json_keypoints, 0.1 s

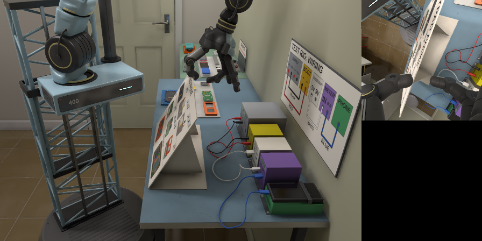R 449 296 303, -21 -29 -94, 30 89 -34, 32, tips 0 -29 158, 30 123 158, 0 26 160, -30 123 158. Base. Camera 1170 -339 683, -70 53 -49, 60 80 1
{"arm": {"points": [473.8, 330.4, 415.3, 440.7, 273.0, 312.0, 456.5, 319.2, 294.3], "thumb": [0.0, -29.2, 158.5], "index": [30.3, 123.4, 157.9], "middle": [0.0, 26.1, 160.3], "ring": [-30.3, 123.3, 158.0]}, "base": [0.0, 0.0, 0.000]}

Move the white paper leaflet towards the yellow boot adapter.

{"arm": {"points": [478.2, 322.8, 426.8, 457.1, 264.0, 318.2, 464.2, 334.1, 302.8], "thumb": [0.0, -41.7, 165.8], "index": [30.3, 123.5, 157.8], "middle": [0.0, 37.0, 164.7], "ring": [-30.3, 124.2, 156.8]}}
